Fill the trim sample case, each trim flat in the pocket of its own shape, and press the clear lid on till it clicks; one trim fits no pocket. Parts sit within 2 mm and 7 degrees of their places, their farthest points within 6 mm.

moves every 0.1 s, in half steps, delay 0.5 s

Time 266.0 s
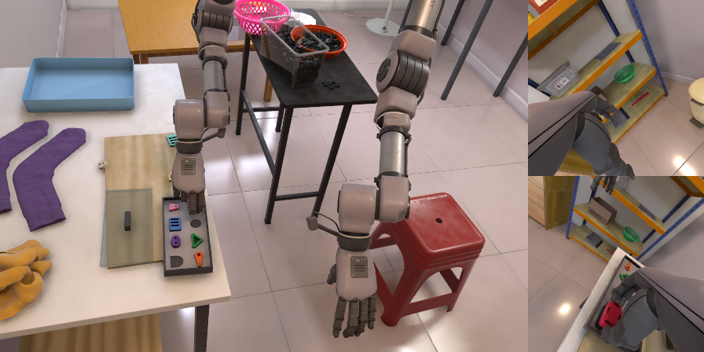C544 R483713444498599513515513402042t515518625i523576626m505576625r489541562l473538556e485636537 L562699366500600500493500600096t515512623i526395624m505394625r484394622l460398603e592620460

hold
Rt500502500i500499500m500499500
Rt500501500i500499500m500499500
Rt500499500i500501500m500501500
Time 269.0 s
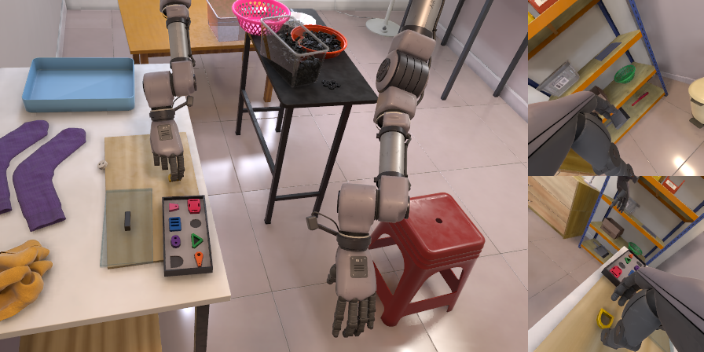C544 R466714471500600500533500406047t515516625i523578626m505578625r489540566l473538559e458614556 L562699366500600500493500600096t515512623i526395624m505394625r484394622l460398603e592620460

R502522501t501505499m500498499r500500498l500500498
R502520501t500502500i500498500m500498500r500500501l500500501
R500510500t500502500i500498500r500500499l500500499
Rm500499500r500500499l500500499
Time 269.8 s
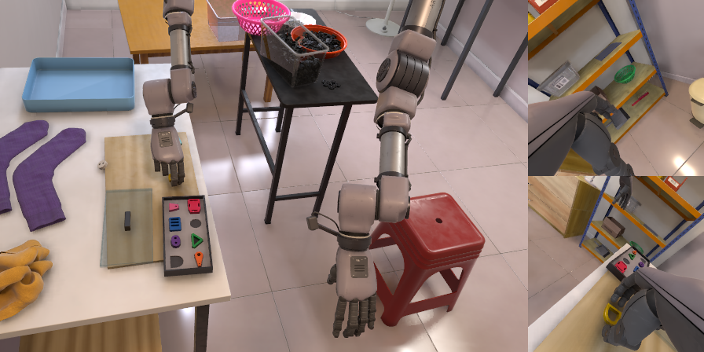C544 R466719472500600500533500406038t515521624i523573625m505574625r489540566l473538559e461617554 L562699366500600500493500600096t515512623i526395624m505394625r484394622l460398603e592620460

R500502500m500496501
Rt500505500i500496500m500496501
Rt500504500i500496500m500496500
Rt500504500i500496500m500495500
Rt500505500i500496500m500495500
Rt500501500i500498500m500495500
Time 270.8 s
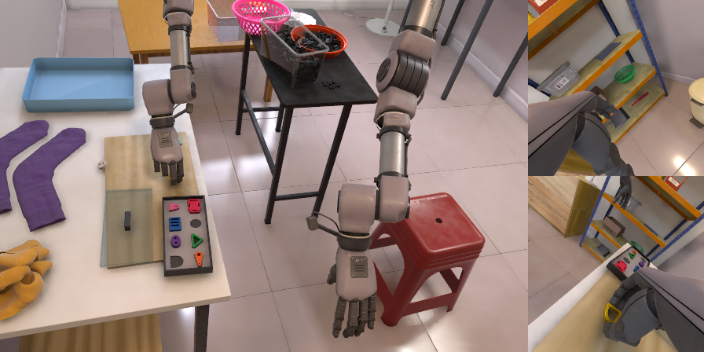C544 R466719472500600500533500406026t515525625i522566625m505566626r489540566l473538559e461617554 L562699366500600500493500600096t515512623i526395624m505394625r484394622l460398603e592620460

Rr500501498l500501498
hold
hold
R500488500
R500474496500502500500
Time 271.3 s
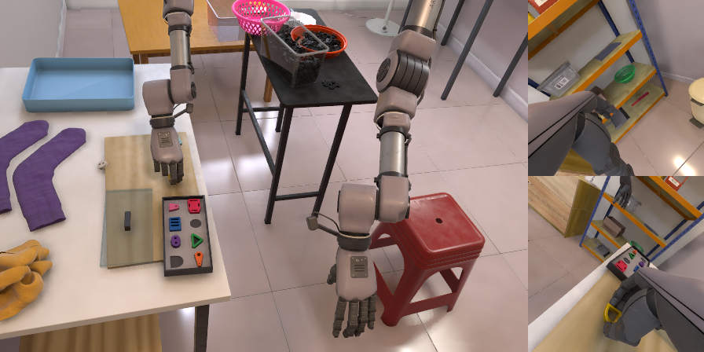C544 R466719472500600500533500406026t515525625i522566625m505566625r489540563l473538557e461617554 L562699366500600500493500600096t515512623i526395624m505394625r484394622l460398603e592620460

R501458483499512502500
R507448461498526504500
R514462432497548505500
R518486403497568507500
R522498389495578506500
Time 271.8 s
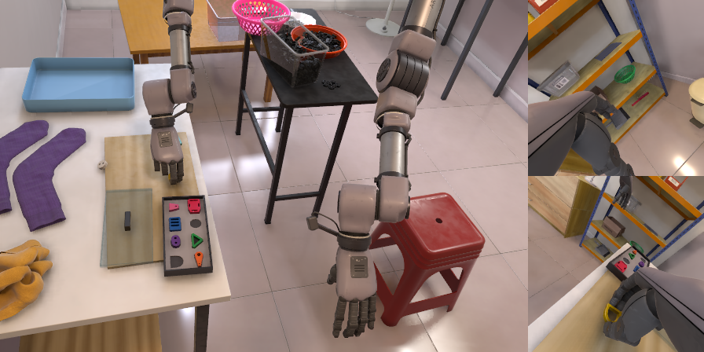C544 R466717472500600500533500406026t515526625i522566626m505566625r489541562l473539556e460616555 L562699366500600500493500600096t515512623i526395624m505394625r484394622l460398603e592620460

R521500382494584508500
R519500383494582508500
R521500382491584509500
R523502383490582508500
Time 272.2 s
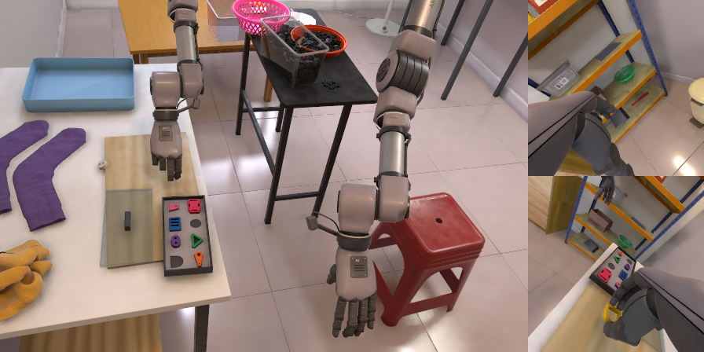C544 R467709461497600500507500400026t515526625i522566626m505567625r489541562l473539556e471623554 L562699366500600500493500600096t515512623i526395624m505394625r484394622l460398603e592620460

R522502380488584508500
R520502384489580506500
R521502388489576506500
R516510417491556505500
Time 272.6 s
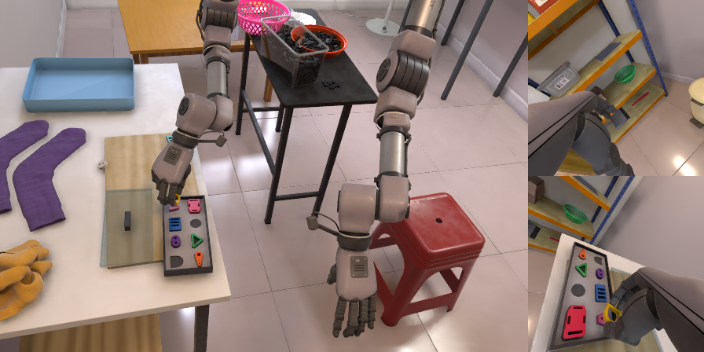C544 R471709433491600499441494419026t515526625i522566626m505567625r489541562l473539556e495640531 L562699366500600500493500600096t515512623i526395624m505394625r484394622l460398603e592620461

R510518450494536504500
R502516481497516501500
hold
R499502502500500500500
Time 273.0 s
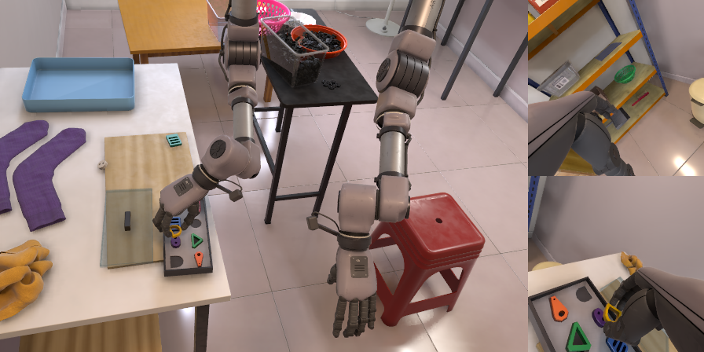C544 R476709408485599497406485468026t515526625i522566626m505567625r489541562l473539556e508642495 L562699366500600500493500600096t515512623i526395624m505394625r484394622l460398603e592620461

hold
hold
R500506500
R500510500500502500500
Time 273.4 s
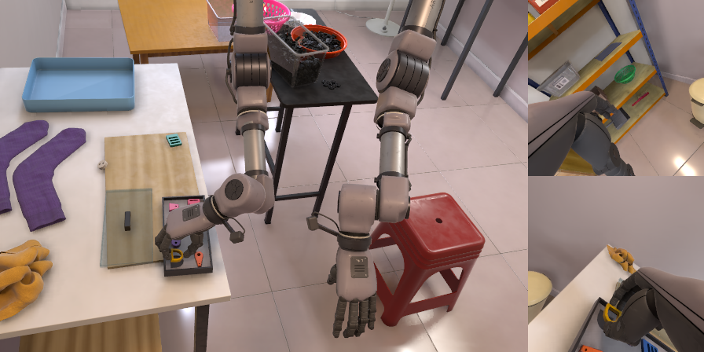C544 R477712401483599497403483484026t515526625i522566626m505567625r489541562l473539556e510639482 L562699366500600500493500600096t515512623i526395624m505394625r484394622l460398603e592620461

R500512500
R500514500
R500510500
hold
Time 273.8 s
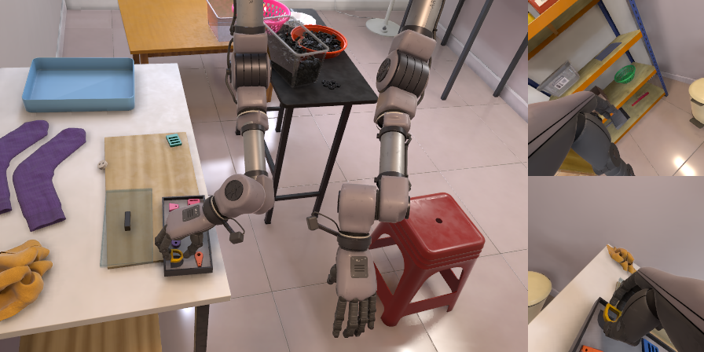C544 R477713401483598497403483484026t515526625i522566626m505567625r489541562l473539556e510639482 L562699366500600500493500600096t515512623i526395624m505394625r484394622l460398603e592620460

Rt502504499i500498499r500500499
hold
Rt501503500
Rt499501500i500499500m500499500
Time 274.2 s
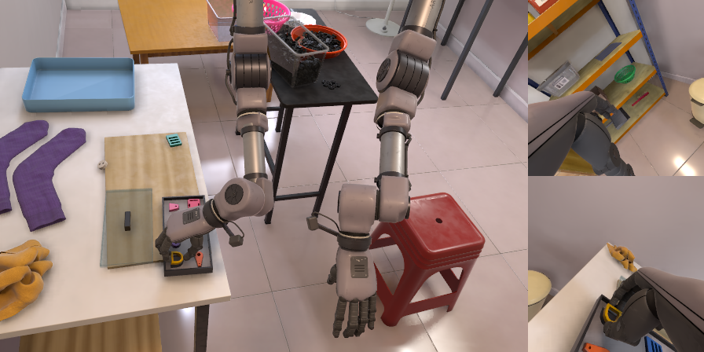C544 R477715401483598497403482485026t515526625i522566626m505567625r489541562l473539556e510638480 L562699366500600500493500600096t515512623i526395624m505394625r484394622l460398603e592620460

Rt499500500i500500501m500501500r500500501
Rt499499500i500501500
Ri500501500m500501500
Rt500498500i500502500m500502500
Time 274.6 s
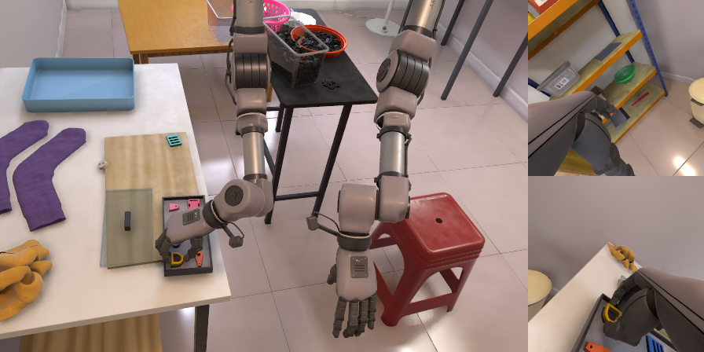C544 R477715401483598497403483485026t516526625i522566625m505567625r489541561l473539556e510638480 L562699366500600500493500600096t515512623i526395624m505394625r484394622l460398603e592620460

hold
Ri500501500m500501500
R500498500t500498500
R499488502t500495500i500504500m500503500
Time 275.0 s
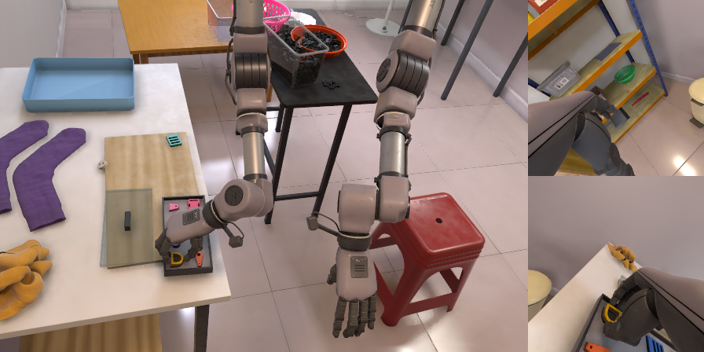C544 R477715401483598497403483485028t515525625i522567625m505568625r489541562l473539556e510638480 L562699366500600500493500600096t515512623i526395624m505394625r484394622l460398603e592620460

R495476506501502498500t500497500r500500502l500499502
R474472532500514491500m500503500r500499503
R448474560500528485500l500499503
R428484584500536480500t500501500
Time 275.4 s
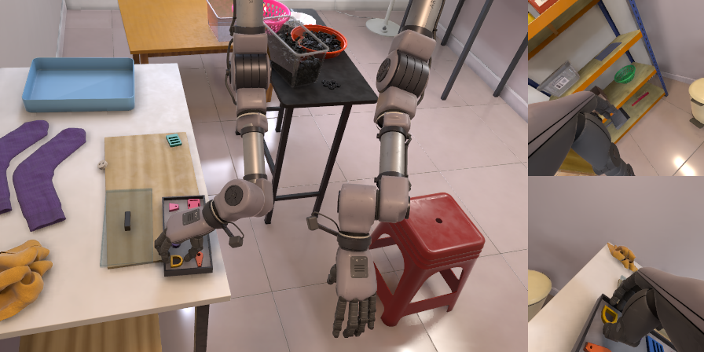C544 R477715401483598497403483485031t515523625i522569626m505569625r489541562l473539556e510638480 L562699366500600500493500600096t515512623i526395624m505394625r484394622l460398603e592620460

R419496595502542477500r500500501
R414500601505546474500
R412500600509546476500
R411500602511546476500
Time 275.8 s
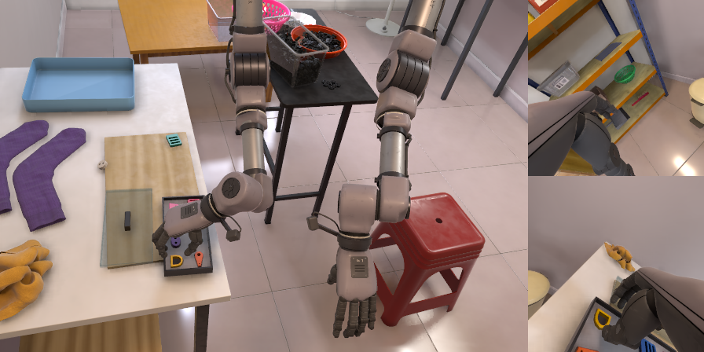C544 R473710406487599498401487493037t515520625i523572626m505572625r489540565l473538558e506641488 L562699366500600500493500600096t515512623i526395624m505394625r484394622l460398603e592620460

R412500600514546475500
R412500600515546476500
R411500602517546477500
R411500602520544476500
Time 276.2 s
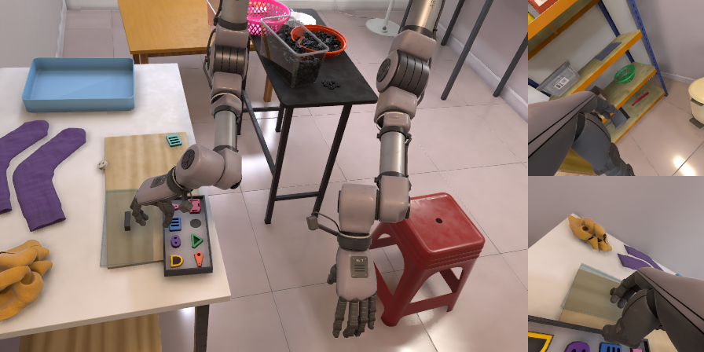C544 R454709429507600502404507528036t515521625i523573626m505573625r489540566l473537559e488642501 L562699366500600500493500600096t515512623i526395624m505394625r484394622l460398603e592620460

R411500602522544477500
R409502601523544478500
R416508596524540480500
R437522570517530486500
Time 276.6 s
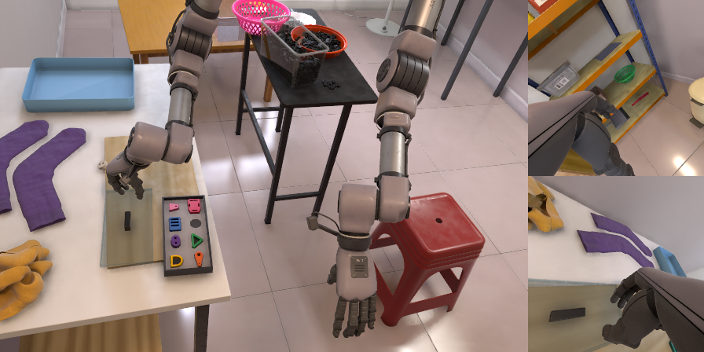C544 R438709449524597505419517556036t515521625i523573626m505573625r489540566l473537559e463634510 L562699366500600500493500600096t515512623i526395624m505394625r484394622l460398603e592620460

R468534536510516493500
R491528514
R498512504503500499500
hold
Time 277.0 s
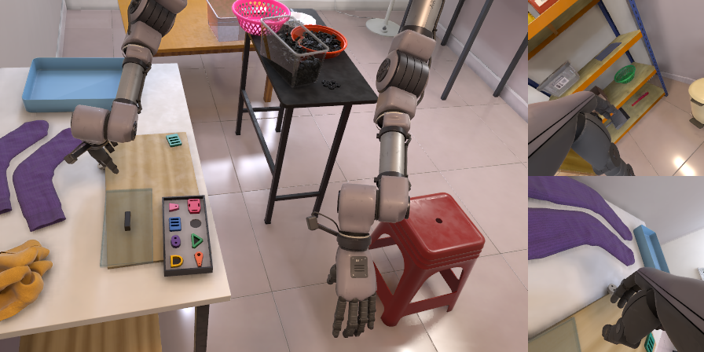C544 R418710474545589510448517584036t515521625i523573626m505573625r489540566l473537559e445622511 L562699366500600500493500600096t515512623i526395624m505394625r484394622l460398603e592620460

R500500500
hold
hold
R500508500
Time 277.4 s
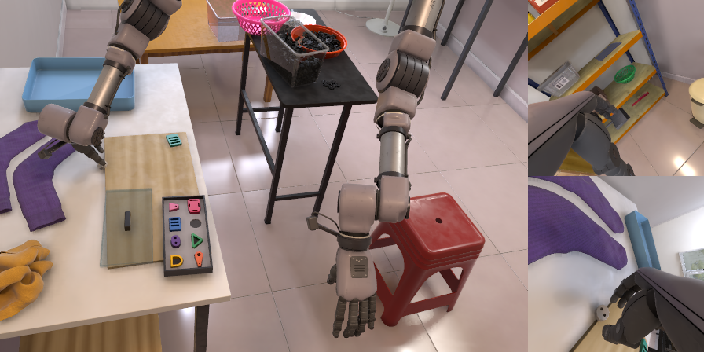C544 R414715478549587510455515588036t515521625i523573626m505573625r489540566l473537559e447623505 L562699366500600500493500600096t515512623i526395624m505394625r484394622l460398603e592620460

R500516500
R501520498499500502500
R501520498
R500518500
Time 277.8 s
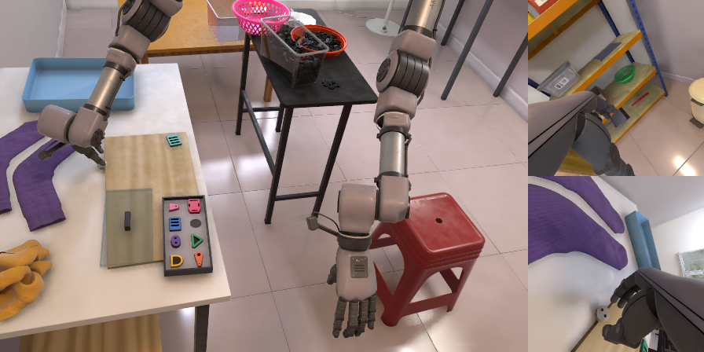C544 R414715479549587511455515588036t515521625i523573626m505573625r489540566l473537559e447623505 L562699366500600500493500600096t515512623i526395624m505394625r484394622l460398603e592620460

R500518500
R500512500
R502510496500500500500
R504508495i500505501
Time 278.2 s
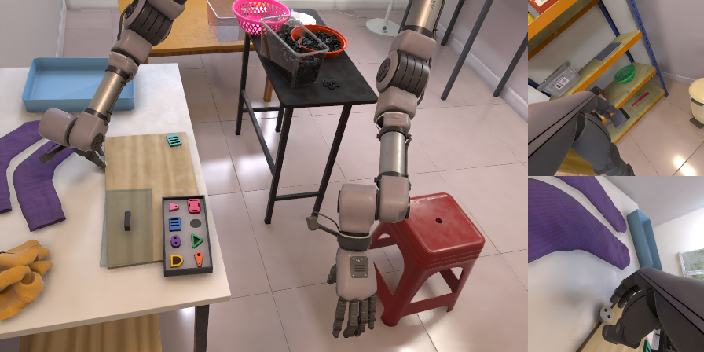C544 R414718478548587511455515588036t515521625i523573626m505573625r489540566l473537559e449625501 L562699366500600500493500600096t515512623i526395624m505394625r484394622l460398603e592620460

hold
Ri501506501
Rt500503500i500502501m500498500
R504504495t500506500i500498501m500495500
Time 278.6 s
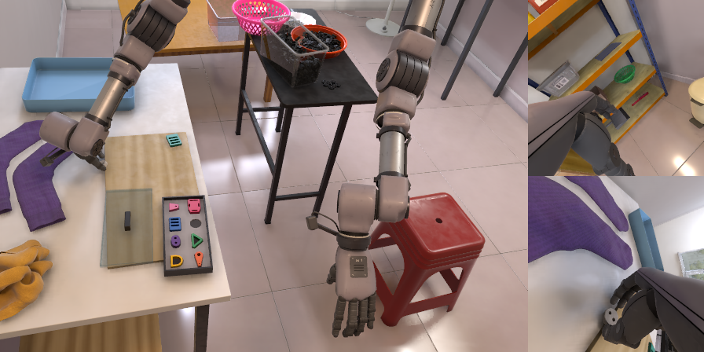C544 R413720479548587512455513588034t515521625i522568625m505573625r489540566l473537559e451626498 L562699366500600500493500600096t515512623i526395624m505394625r484394622l460398603e592620460

R504502495t500506500m500495500
Rt500506500i500496500m500495500
R505502498t500506500i499494500m500495500
Rt500505500i499494500m500495500
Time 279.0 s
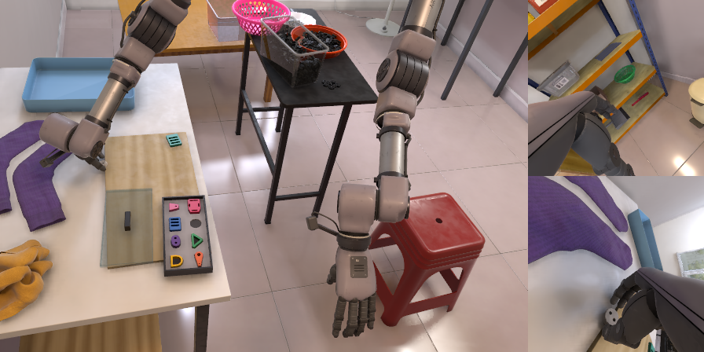C544 R413720479548587512455512588034t515522625i522569625m505572625r489540566l473537559e451626497 L562699366500600500493500600096t515512623i526395624m505394625r484394622l460398603e592620460

R502502501t500502500i500499500m500499500
Rt500504498i500499499m500499499r500500499l500500499
Rr500500497l500500498
R502500501
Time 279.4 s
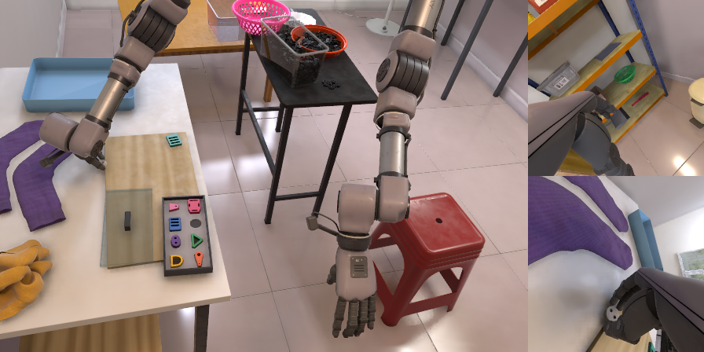C544 R414720478548587512455513588023t515528625i522566625m505566626r489540566l473537559e451626498 L562699366500600500493500600096t515512623i526395624m505394625r484394622l460398603e592620460

R502490501r500500497l500501498
R503476499
R511454490495492502500
R531444477488480503500
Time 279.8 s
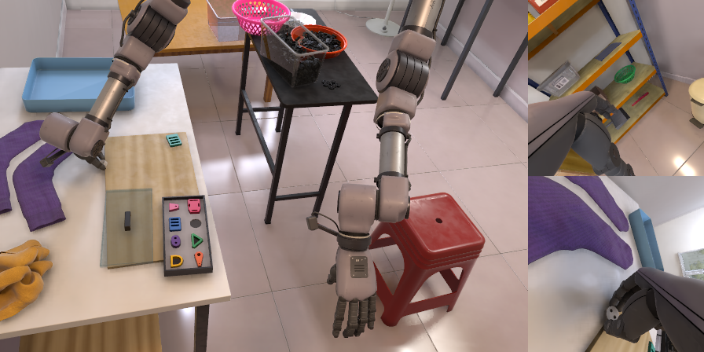C544 R414720478548587511455514588022t515529624i522566625m505566625r489540564l473537558e451626498 L562699366500600500493500600096t515512623i526395624m505394625r484394622l460398603e592620460

R562458460479460503500
R590482443473446505500
R605496434472438504500
R602500432471436506500
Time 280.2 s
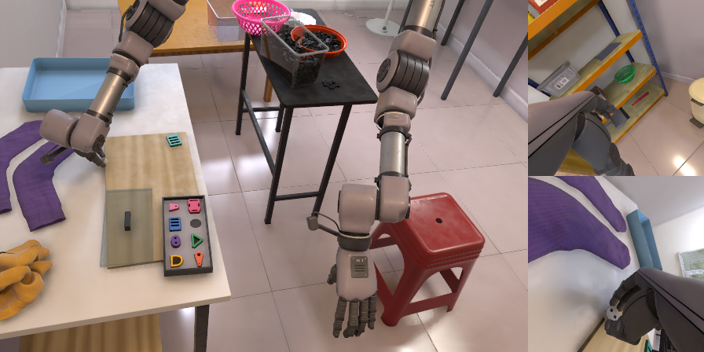C544 R415715477547588511453515587022t515529624i522566625m505566625r489540562l473538556e447624506 L562699366500600500493500600096t515512623i526395624m505394625r484394622l460398603e592620460

R599500433472436507500
R602500432474434508500
R602500431476432509500
R603500429479432508500
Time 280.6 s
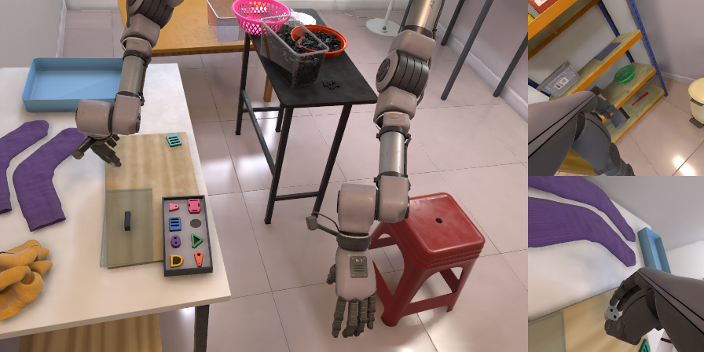C544 R432709466539591511423525559022t515529624i522566625m505566625r489540562l473538556e451626520 L562699366500600500493500600096t515512623i526395624m505394625r484394622l460398603e592620460

R600500431481432509500
R600502431482432510500
R599504433485434509500
R596506436488434508500
